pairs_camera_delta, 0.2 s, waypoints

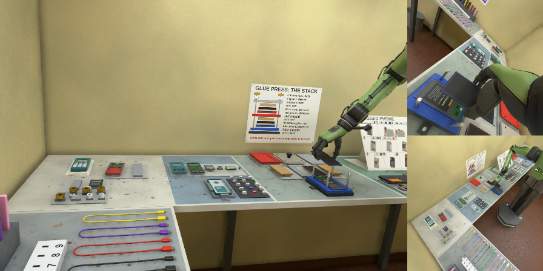R 521 91 1306, -11 93 34, -97 -3 -23, 63, tips 17 8 124, 24 86 125, 6 86 125, -10 42 59. Base. Camera 478, 7 -97 -23

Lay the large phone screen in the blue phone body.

position x=+11 y=-2 z=-26 rotation rx=-1.8 ry=-0.3 rz=-0.1 grip=-14 thumb thumb_x=-1 thumb_y=+6 thumb_z=+0 index index_x=+0 index_y=-1 index_z=+0 middle middle_x=+0 middle_y=-2 middle_z=+0 ring ring_x=+0 ring_y=-1 ring_z=+1 | base forward=+0 left=+0 turn_left=+0.0
